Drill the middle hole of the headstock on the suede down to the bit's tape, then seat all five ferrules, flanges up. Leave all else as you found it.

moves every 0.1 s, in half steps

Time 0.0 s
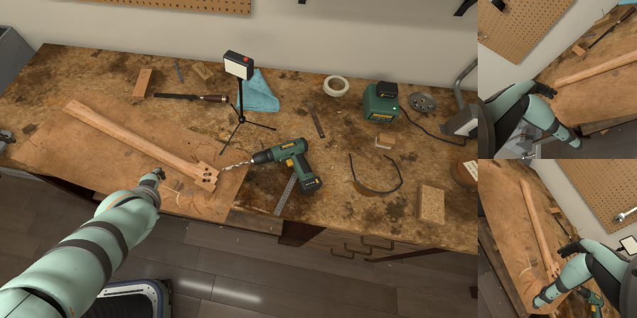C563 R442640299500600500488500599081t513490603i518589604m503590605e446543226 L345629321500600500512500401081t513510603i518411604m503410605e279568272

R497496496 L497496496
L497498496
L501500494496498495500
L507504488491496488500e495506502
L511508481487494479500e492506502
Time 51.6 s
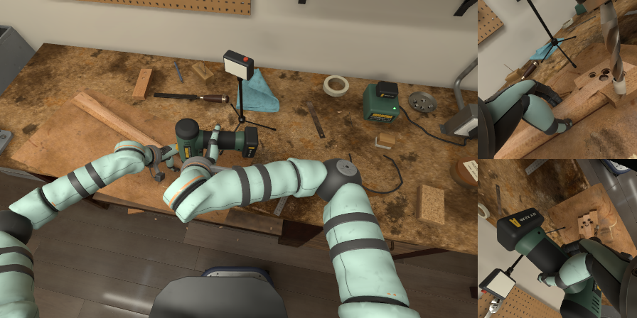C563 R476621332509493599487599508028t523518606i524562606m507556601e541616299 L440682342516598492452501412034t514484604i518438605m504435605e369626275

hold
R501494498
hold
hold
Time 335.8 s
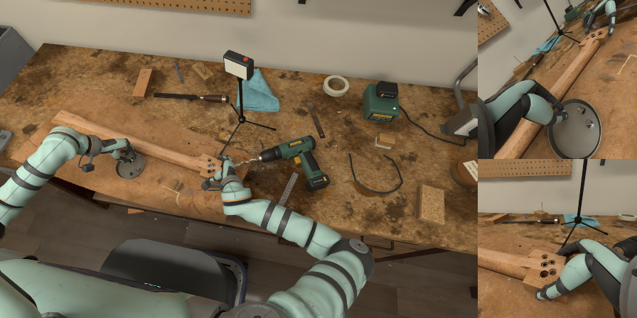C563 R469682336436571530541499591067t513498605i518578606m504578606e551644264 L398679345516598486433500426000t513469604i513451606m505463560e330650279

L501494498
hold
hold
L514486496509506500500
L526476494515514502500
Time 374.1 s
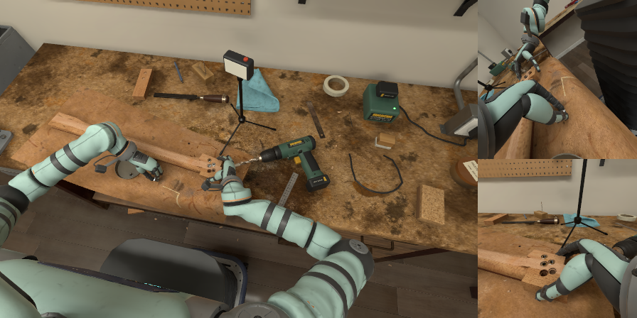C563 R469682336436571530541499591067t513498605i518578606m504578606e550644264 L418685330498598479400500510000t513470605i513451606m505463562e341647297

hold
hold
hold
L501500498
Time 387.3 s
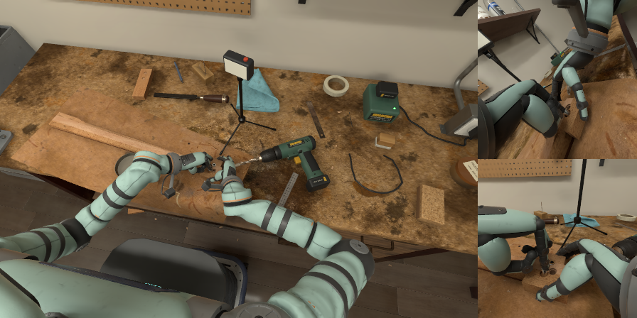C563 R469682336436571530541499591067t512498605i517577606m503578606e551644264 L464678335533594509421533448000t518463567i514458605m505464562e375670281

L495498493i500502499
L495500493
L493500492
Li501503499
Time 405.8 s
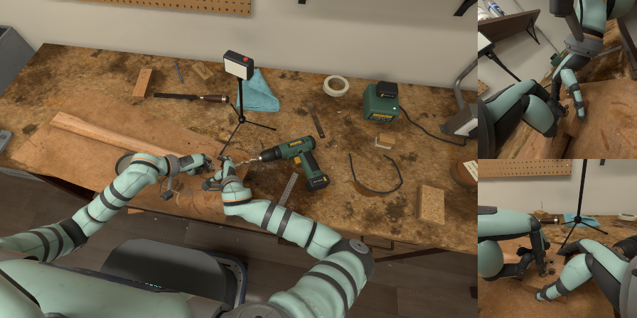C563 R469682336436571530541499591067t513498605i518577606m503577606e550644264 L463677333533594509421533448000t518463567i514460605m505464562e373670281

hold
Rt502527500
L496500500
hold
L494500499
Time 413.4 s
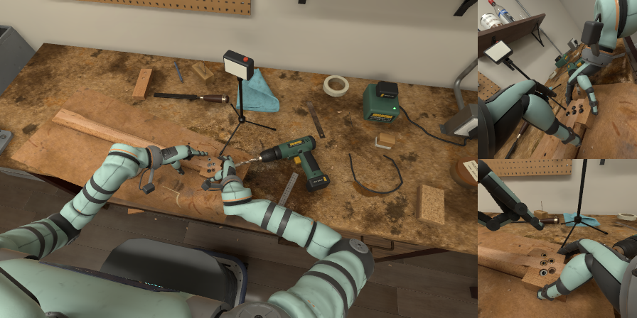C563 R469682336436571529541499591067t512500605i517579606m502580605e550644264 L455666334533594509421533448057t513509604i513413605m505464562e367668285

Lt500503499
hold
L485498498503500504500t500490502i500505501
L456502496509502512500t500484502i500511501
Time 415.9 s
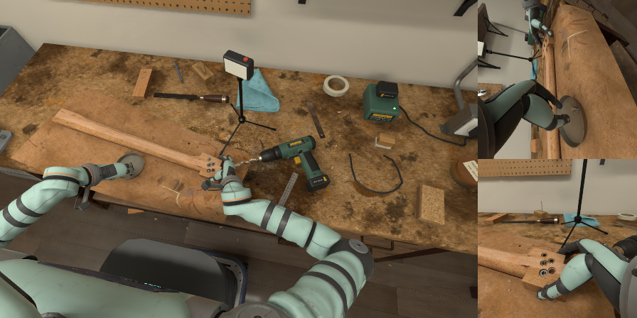C563 R469682336436571530541499591067t512500605i518579606m503580605e550644264 L397678334483588544407501463007t513475604i513447605m505464562e326651263

hold
L504510497e510512494
L506522497e515518490
L505522496e510512490
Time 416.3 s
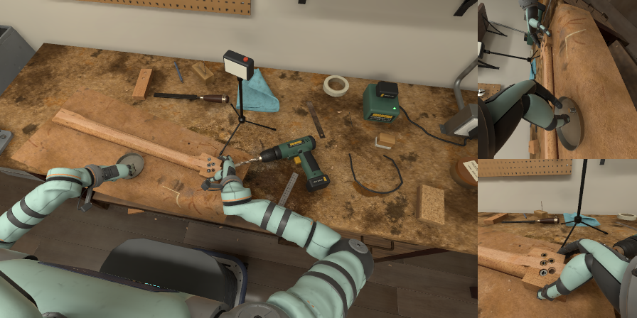C563 R469682336436571530541499591067t512500605i518579606m503579605e550644264 L397681333483588544407501463007t513475604i513447605m505464562e327653262

L501516498e506506494
L501512498e505504496
L499510497e505504496
L499504497
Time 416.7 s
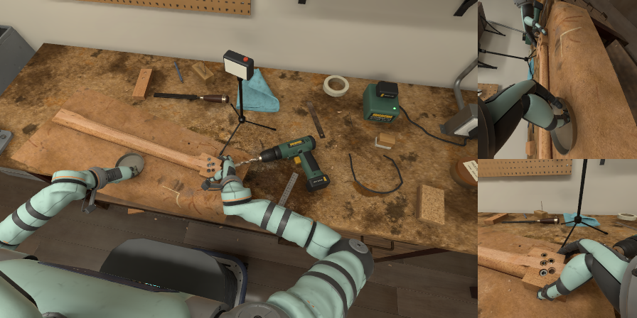C563 R469682336436571530541499591067t512500605i518579606m503579605e550644264 L398684334483588544407501463007t513475604i513447605m505464562e328654260

hold
hold
Lt500495500i501504500
hold
Li501504500
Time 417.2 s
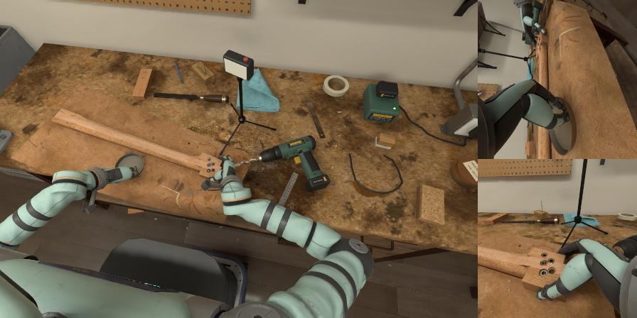C563 R469682336436571530541499591067t512500605i518579606m503580605e550644264 L398685334483588544407501463003t513472604i514449605m505464562e328654260

Lt500496500i500504500
Lt500496500i500504500
Lt500499499i500501499
Lm500500499
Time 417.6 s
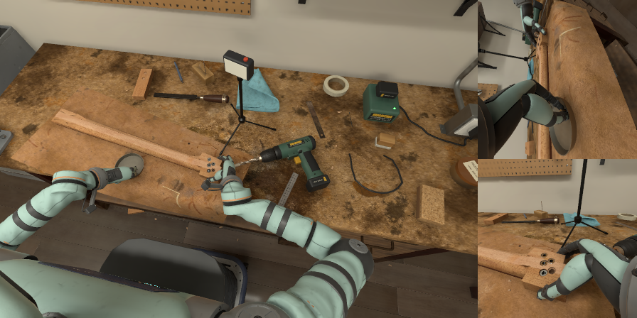C563 R469682336436571530541499591067t512500605i518579606m503579605e550644264 L398685334483588544407501463000t513470605i513451606m505464562e328654260

Lm500500498
hold
Li500501500
hold
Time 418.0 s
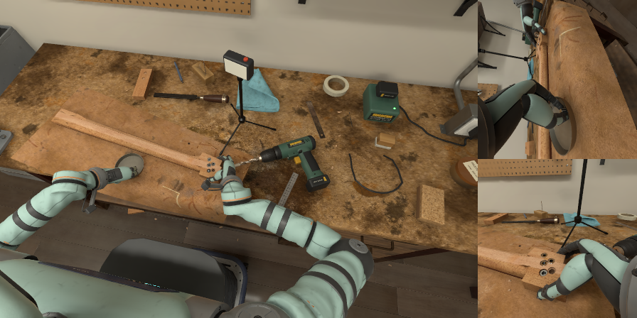C563 R469682336436571530541499591067t512500605i518579606m503579605e550644264 L398685334483588544407501463001t513471604i514451605m505464560e328654260

hold
L499494497t500499500
L500490500492498498500
L500488504479492493500
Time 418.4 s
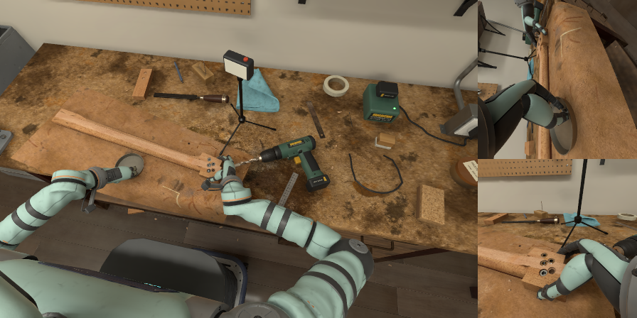C563 R469682336436571530541499591067t512500605i518579606m503579605e550644264 L397684334483589542407500463001t513471604i513451605m505464560e328654261

L500490509470488488500
Rt502526499m499490500 L497492510469488485500
L495494509469488485500
L495496509468490484500
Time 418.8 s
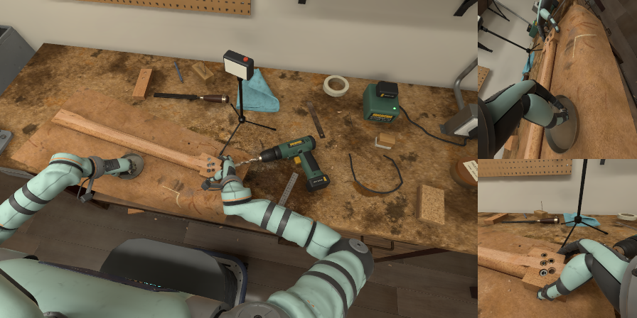C563 R469682336436571529541500591067t512500605i518579606m503579605e550644264 L397683335491598519411500454001t513471604i513451605m505464560e327650269

L497496510469490482500
L497496510470488483500
L495496509470488483500
L495498509471488482500
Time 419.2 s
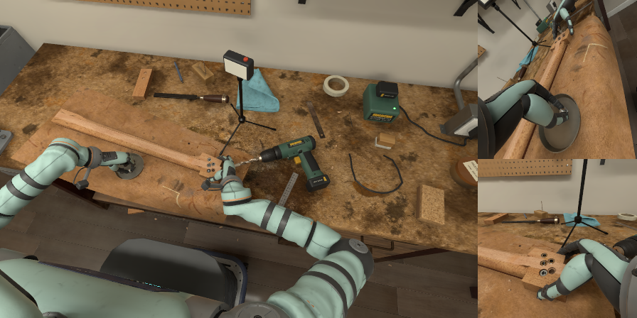C563 R469682336436571529541499591067t512500605i518579606m502579606e550644264 L397683337503600495415500447001t513471604i513451605m505464560e326647275

L495498509472488480500e506500510
L495498509472488480500
L494500506472488480500
L494500506472488480500
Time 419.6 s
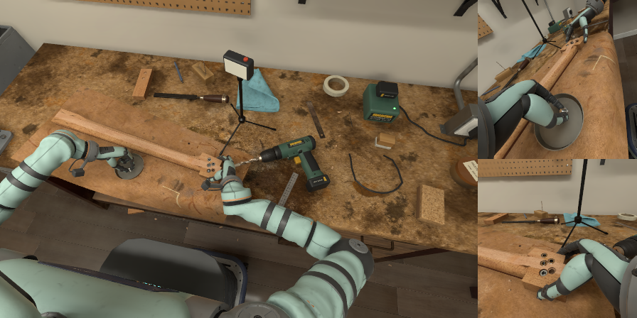C563 R469682336436571529541499591067t512500605i518579606m502579606e550644264 L396683339520595474421500439001t513471604i513451605m505464560e326646277

L496500507473488478500
L496500507475488479500
L494502506475488479500
L494504506474490476500
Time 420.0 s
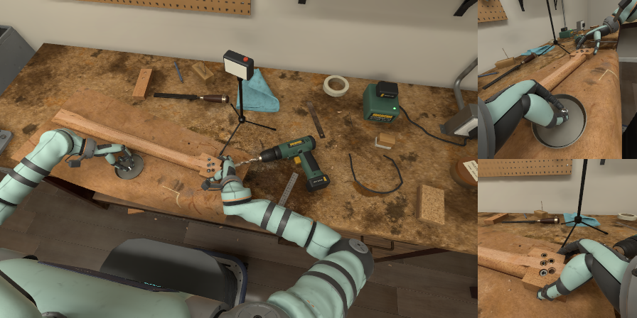C563 R469682336436571529541499591067t512500605i518579606m502579606e550644264 L395684340538583459427500432001t513471604i513451605m505464560e328647278

L494504506475490475500
L494504506477488476500
L496504503482490483500
L498502499
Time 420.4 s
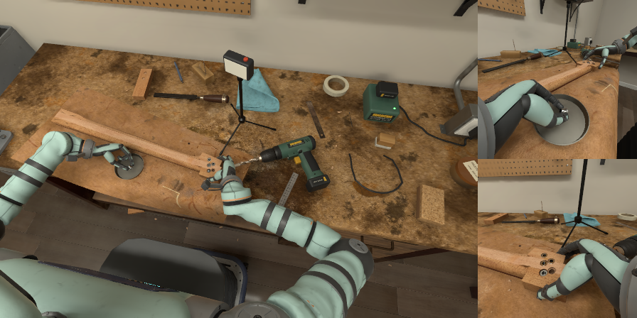C563 R469682336436571529541499591067t512500605i518579606m502579606e550644264 L395684341555566450432500426001t513471604i513451605m505464560e330650279

L501500498
L501498498500500500500
hold
hold
L502498497
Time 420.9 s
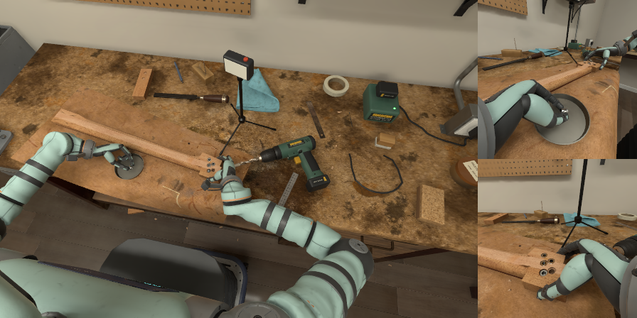C563 R469682336436571529541499591067t512500605i518579606m502579606e550644264 L395685342556566449433500426001t513471604i513451605m505464560e330650279

L502500497t501500500i500501500
Lt500501500i500499500
L499498497t500502500i500498500
Lt500503500i500497500
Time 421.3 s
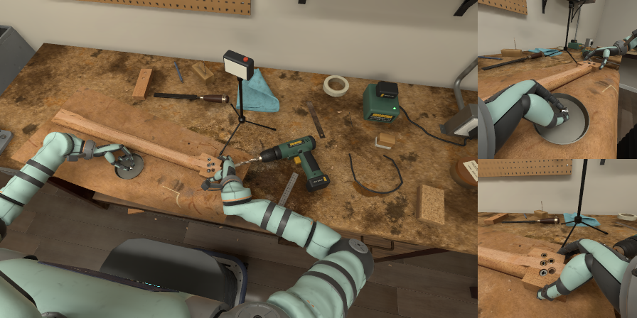C563 R469682336436571529541499591067t512500605i518579606m502579606e550644264 L395685341556566449433500426002t513472604i514450605m505464560e330650279

L499496497502500501500t499503500
L502488497510500510500t499503500
L505480496521500521500
L504480493523500524500i500499500m500500501
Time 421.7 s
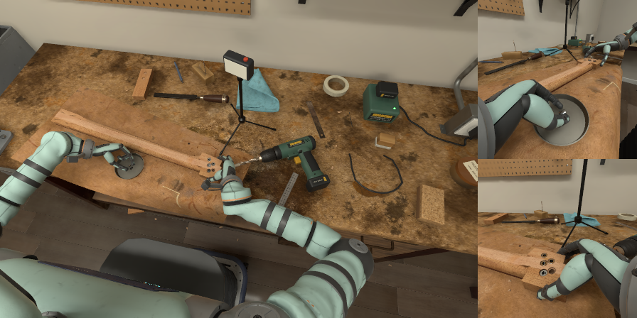C563 R469682336436571529541500591067t512500605i518579606m502579606e550644264 L395684341550574455433500426006t513475604i514448605m505464560e328648278

L504484493523500524500i499498500e486490492
L503488495523500524500m500500502e491494492
L505492496525500525500
L506494494525500525500
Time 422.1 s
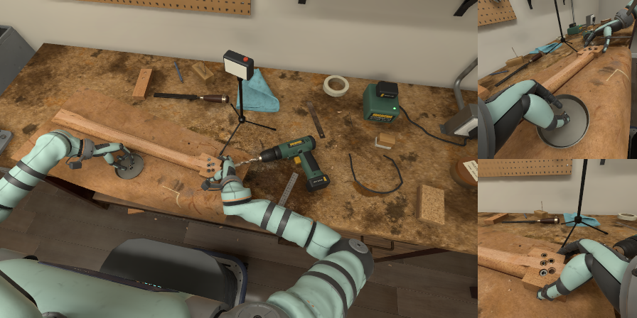C563 R469682336436571529541499591067t512500605i518579606m502579606e550644264 L395682341534589469433500426007t513475604i513446605m505464562e326646276

L504494493523500524500
L504494493522500526500
L506496494522500526500
L506496494525500525500
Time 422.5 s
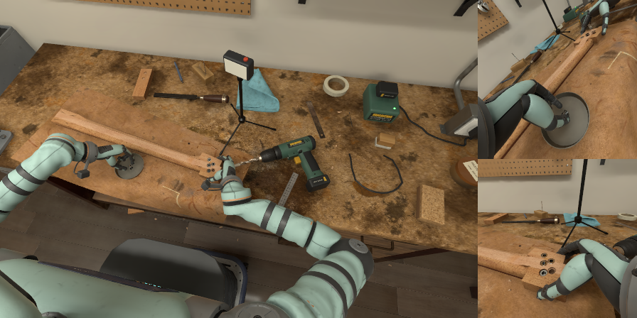C563 R469682336436571529541499591067t512500605i518579606m502579606e550644264 L395682341515598486433500426007t513475604i513446605m505464562e324645276

L507496492525500525500
L507496492523500524500
L504496493523500524500e514518496
Ri499481500m501490499 L503496495525500525500e516522495
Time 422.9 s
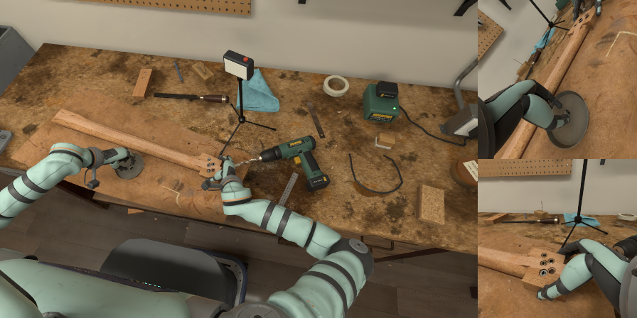C563 R469682336436571529541499591067t512500605i518579606m502579606e550644264 L396682340496600504433500426007t513475604i513446605m505464562e326648275

L504498493521500523500
L503496495513500514500
hold
hold
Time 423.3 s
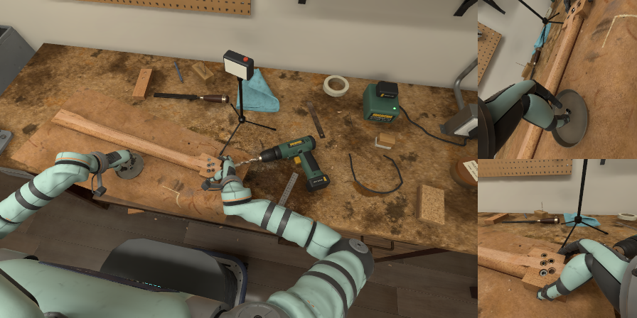C563 R469682336436571529541499591067t512500605i517579606m503579605e550644264 L396682340485598514433500426007t513475604i513446605m505464562e328650274

hold
hold
L498504499506492497500
L497510501511486492500
L498510499507490495500
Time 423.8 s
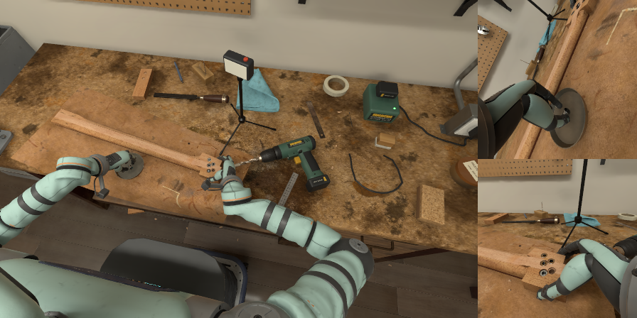C563 R469682336436571529541500591067t512500605i517579606m503579605e551644264 L396683341487598517437505423007t513475604i513446605m505464562e329652271

L499508497
L501504498
L501500498
Lt500500501
hold
Lt500499500i500503500
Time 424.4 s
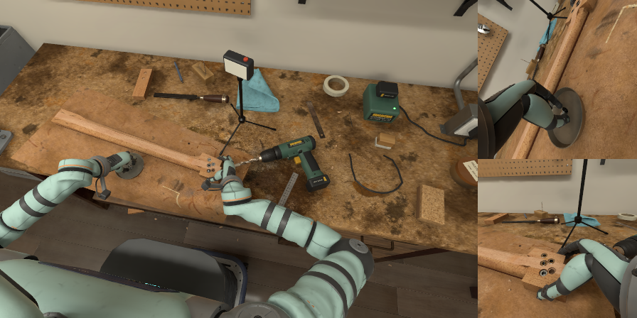C563 R469682336436571529541499591067t512500605i517579606m503579605e550644264 L396685341487598518438506422007t512475604i513446605m505464562e330653270

Lt500495500i500505500
Li501505500
Lt501495500i501505500
Lt501495500i501505500
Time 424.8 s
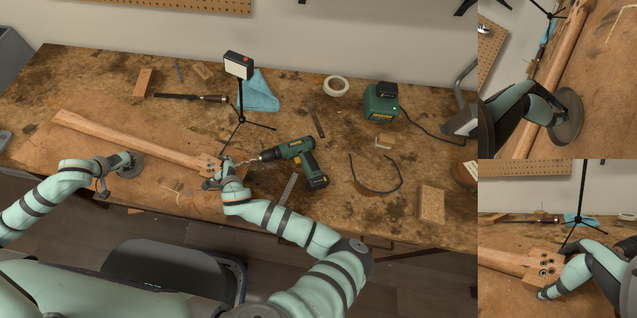C563 R469682336436571529541499591067t512500605i517579606m503579605e550644264 L396685341487598518438506422001t512471604i513451606m505464562e330653270

Lt501497500i500504500
Lt501499499i500502499m500500499
Lt501499499
Lm500500498
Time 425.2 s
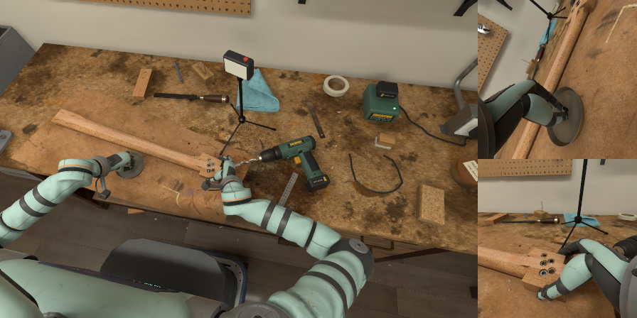C563 R469682336436571529541499591067t512500605i517579606m503579605e550644264 L396685341487598518438506422000t512470605i513452606m505464562e330653270

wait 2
L499500497
Rt501526500i501482501m500491500 L499502497
L501504498
L500504500
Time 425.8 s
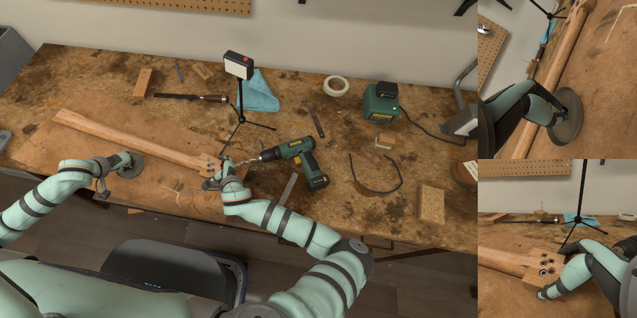C563 R469682336436571529541499591067t512500605i517579606m503579606e550644264 L396685340487598518438506422000t512470604i513452605m505464560e330653270

hold
L498504499
hold
hold
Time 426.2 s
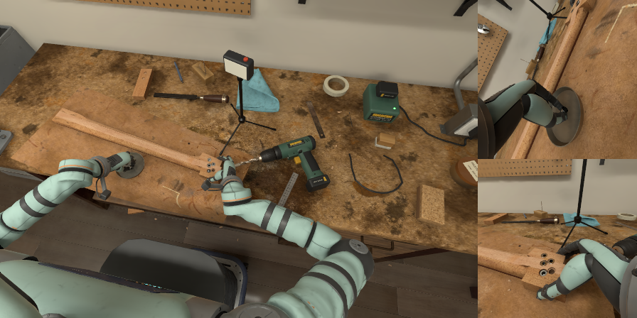C563 R469682336436571530541500591067t512500605i518579606m503579606e550644264 L396685341487598518438506422000t511469604i513452605m505464560e330653270

L498500499
L498498499
L498492499
L499486497
L501480498
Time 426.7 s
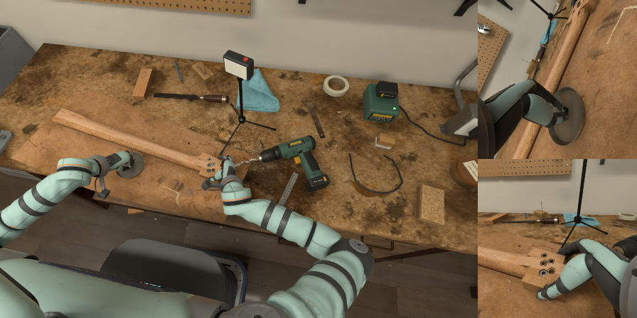C563 R469682336436571530541500591067t512500605i518579606m503579606e551644264 L396683341487598518438506422000t513470604i513452605m505464560e329653270

L501478498
L499476497
L499478497
L499486497
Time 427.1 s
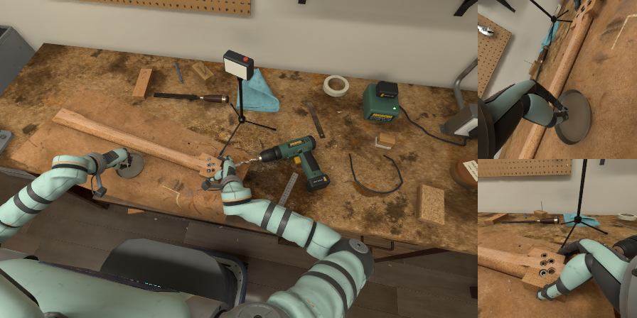C563 R469682336436571530541499591067t512500605i518579606m503579606e550644264 L396679341487598518438506422000t513470604i513452605m505464560e329652272

hold
L501496498
Lt500499500
hold
hold
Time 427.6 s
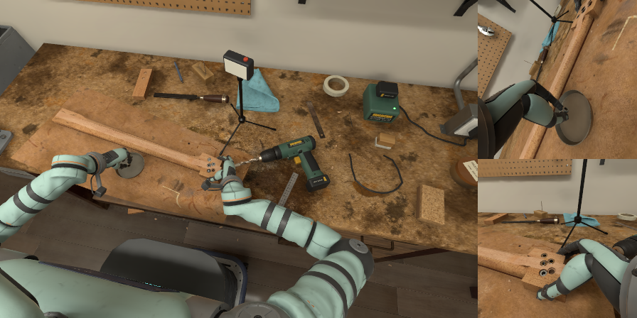C563 R469682336436571530541499591067t512500605i518579606m503579606e550644264 L396679341487598518438506422000t512471604i513452605m505464560e329651272

L498496499494494485500t500498500
L498496499488488473500
L498498499486488467500
L498498499486488467500i500502499
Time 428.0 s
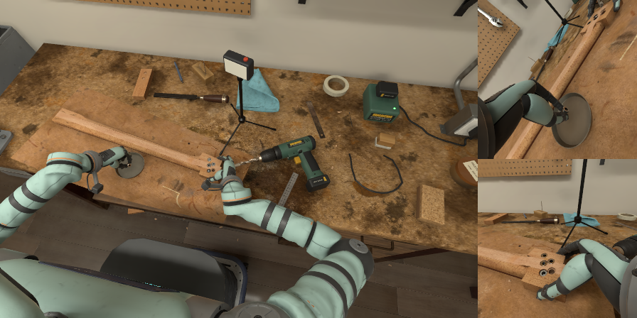C563 R469682336436571530541499591067t512500605i518579606m503579606e550644264 L396679341503599510445510417000t512470605i513452605m505464560e327651269

L497498501488488468500t499497499
L497498501488488468500i500502500
L497498498486486467500t500497499
L497500496486486467500e505510475
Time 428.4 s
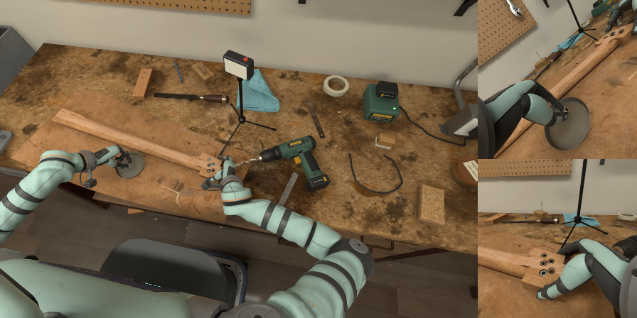C563 R469682336436571530541499591067t512500605i518579606m503579606e551644264 L396679341527596502456514411000t512469604i513453605m505464560e326651264

L498500499485488469500t501499500
L498500499487488470500
L498500499488488468500t501497501i501504500m500500502
L498500499486488467500
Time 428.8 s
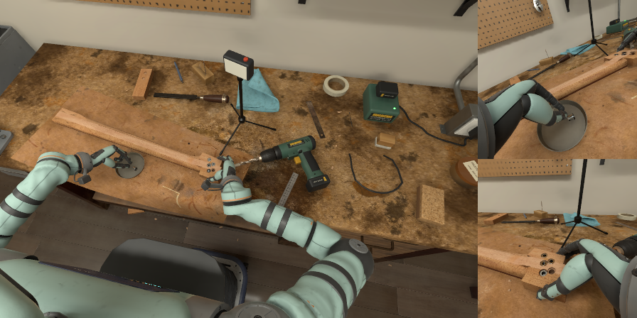C563 R469682336436571530541499591067t512500605i518579606m503579606e550644264 L397679341550587496468514406000t512467604i514455606m505464561e327653260

L499500497485486469500t500497500i500503500
L499500497487486470500t500496499i500504499m500499500e513514477
L498500499491490475500m500500499
hold
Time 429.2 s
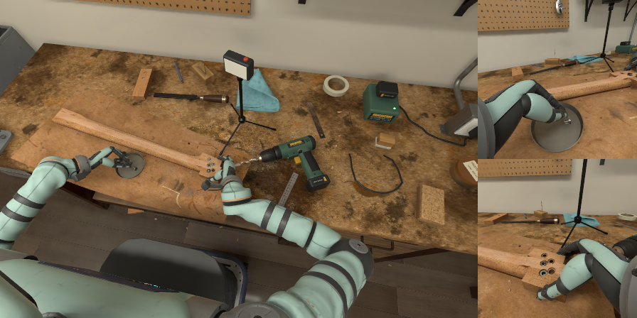C563 R469682336436571530541499591067t512500605i518579606m503579606e550644264 L397679341568573494480511403000t512466605i514457606m505463562e329655255

Lm500500499
L501498498500500500500
hold
L499496497
L499496497
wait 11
Lt501497499
hold
hold
Lt500497499
hold
hold
Lm500500499
hold
hold
hold
hold
hold
hold
Li501502499
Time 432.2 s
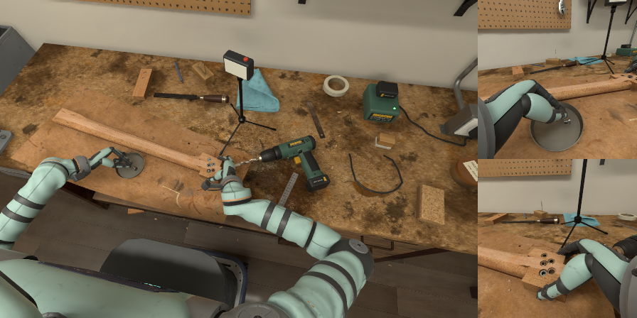C563 R469682336436571530541499591067t512500605i518579606m503579606e550644264 L397679341569572494481510402000t512466605i514457606m505463560e329655255

hold
hold
Lt500497499i500499500
Lm500500501
Lm500500502
Li500499500
hold
hold
hold
hold
Lt500497499
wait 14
Rt500526499i499481500m502490499
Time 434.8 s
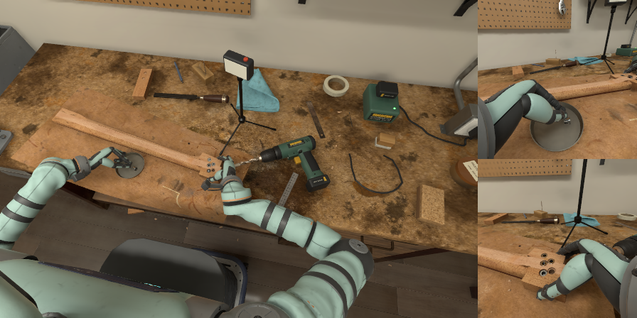C563 R469682336436571530541499591067t512500605i518579606m503579606e550644264 L397679341569572494481510402000t512467605i515458605m505463562e329655255

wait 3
Lt500496499m500500499
hold
hold
Li500500499
hold
hold
Lt500498499i500499500
Rt501526499i500482500m500491500
hold
Lt500497499
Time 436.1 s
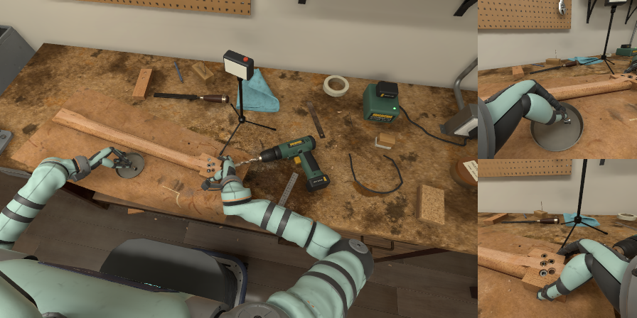C563 R469682336436571530541499591067t511499605i517579606m503579606e550644264 L397679341569572494481510402000t512467605i515458605m505463561e329655255

Li500499500
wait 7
L504496497504504514500
L506494497509510525500t501499500i500496501
R501498498 L506492497511512529500t501505500i499491501m500500501
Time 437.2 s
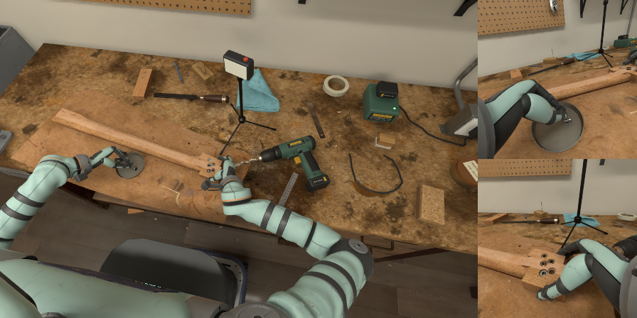C563 R469682336436571530542499591067t511499605i517579606m503579606e550644264 L397679341560580494475512404000t512468605i515457605m505463561e328654257

L505492496510512531500t500509500i498487501
L505494496510510531500t500509499i498488500m500500501
L506494497510510531500m500500501
L506494497510512531500t500502500
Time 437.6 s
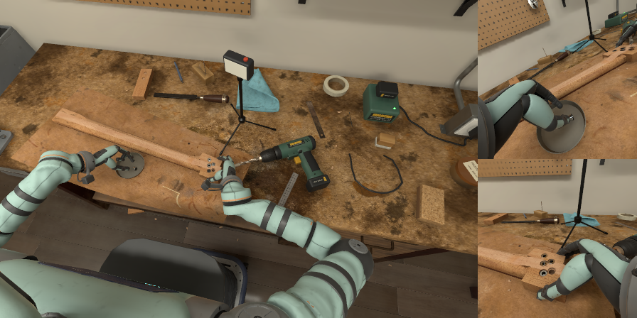C563 R469682336436571530541499591067t512499605i517579606m503579606e550644264 L398679340538592496464511407009t512477604i513446606m505463562e327652263

L506494497511512529500
L507494495509510528500
L507494495508510530500e508500527
L506494494510512531500t500499500e509500528
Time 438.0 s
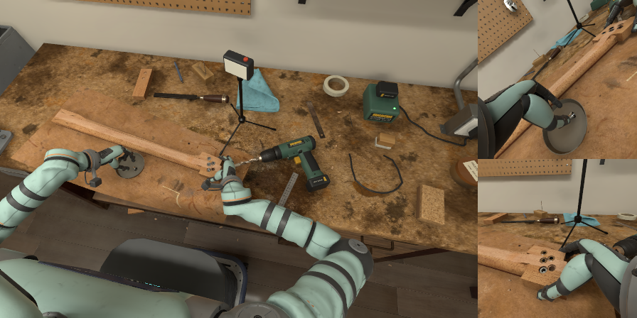C563 R469683336436571530542499591067t511500605i517579606m503579606e550645264 L398679340516599501454509412010t512477605i513445606m505463562e327651269

L506496494510512531500
L507496495510510531500
L507494495511510529500
Rt502525499i500480500m500491499 L507496495509512528500
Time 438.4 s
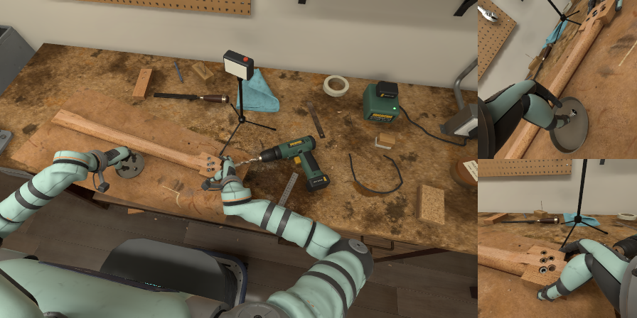C563 R469682336436571530542499591067t511500605i518579606m503579606e550645264 L399678340493599509445504416009t512476605i513445606m505463562e329651275

L505496496508510527500
L502496497506506517500
hold
hold
L499496497
